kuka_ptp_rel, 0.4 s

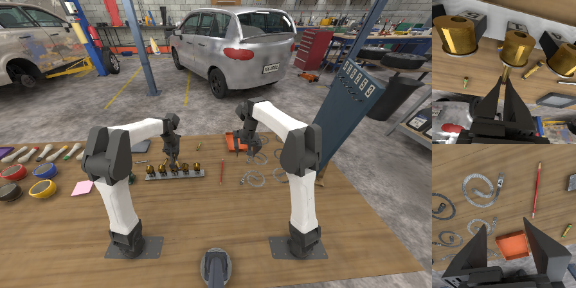R joints 22 31 62 83 89 22, 404 -141 131, 5 4 -100, -1 100 4, 75. L joints 13 18 96 46 96 16, 446 219 66, 35 3 -94, -8 100 0, 11. Camera -77 0 651, 73 0 -68, 0 -100 0

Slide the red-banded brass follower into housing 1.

L: PTP_REL {A1 0.71, A2 -3.48, A3 4.42, A4 -2.86, A5 0.88, A6 0.37}
L: GRIP(1.4)
